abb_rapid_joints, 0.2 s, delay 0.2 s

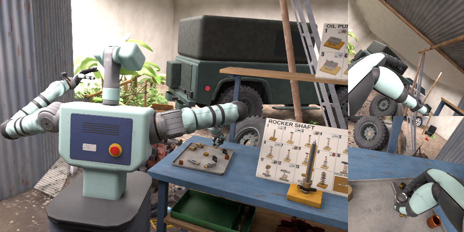R joints 83 79 -97 93 -147 54 -72, 604 -419 56, 32 23 -92, 58 -81 0, 11, tips 13 22 104, 13 55 105, 6 36 55. L joints 24 65 12 120 108 -19 63, 483 254 430, 22 -96 15, -89 -26 -37, 81, tips 13 10 103, 18 -89 104, 3 -89 105. Torso joints 238. Base. Camera -983 -385 633, 96 13 -26, 15 -99 5
T_ROB_R: MoveAbsJ [82.8,79.2,-96.9,92.8,-146.9,54.0,-72.2], vmax, fine, tool0;
T_ROB_R: g_MoveTo 10.8;
T_ROB_R: Set_thumb [12.9,22.2,104.2];
T_ROB_R: Set_index [13.3,54.8,105.1];
T_ROB_R: Set_middle [5.8,36.5,55.1];
T_ROB_L: MoveAbsJ [23.7,65.4,12.1,119.6,108.2,-18.8,62.9], vmax, fine, tool0;
T_ROB_L: g_MoveTo 80.6;
T_ROB_L: Set_thumb [12.7,10.3,103.3];
T_ROB_L: Set_index [17.8,-89.0,104.3];
T_ROB_L: Set_middle [3.4,-89.5,105.3];
Set_torso [238.4];
Set_base [0.0,0.0,0.0];

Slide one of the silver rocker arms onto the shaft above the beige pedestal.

T_ROB_R: MoveAbsJ [80.5,97.1,-96.3,107.8,-145.0,51.2,-71.5], vmax, fine, tool0;
T_ROB_R: g_MoveTo 0.0;
T_ROB_R: Set_thumb [14.0,34.6,101.2];
T_ROB_R: Set_index [14.7,42.5,101.5];
T_ROB_R: Set_middle [5.8,37.5,53.3];
T_ROB_L: MoveAbsJ [23.7,65.4,12.0,119.5,108.2,-18.8,62.8], vmax, fine, tool0;
Set_base [0.1,0.0,0.0];
